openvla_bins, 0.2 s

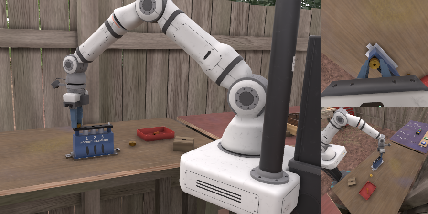R -316 63 1245, -3 98 21, 23 -20 95, 29. Base. Camera 469, 3 -98 -21

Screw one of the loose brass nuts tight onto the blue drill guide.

128 128 128 128 129 128 102 128 128 128
